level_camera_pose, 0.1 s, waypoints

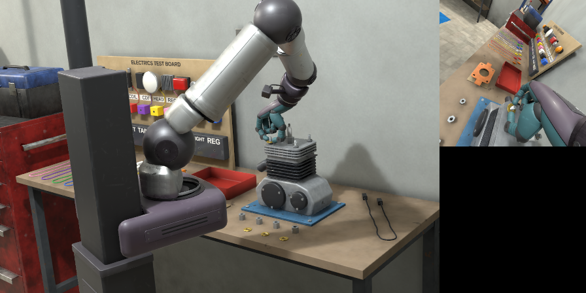R 111 455 1677, 0 100 0, -63 0 78, 8, tips 18 30 107, 18 61 108, 7 44 68, -9 40 61, -21 39 55. Base. Camera 1451, -2 26 97, 100 7 0
R528614669500600500437500578008t500500500i500500500m500500500r500500500l500500500 B500500500

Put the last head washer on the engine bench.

R528613669500600500437500578000t500503498i501494498m500500498r500500499l500500499 B500501500
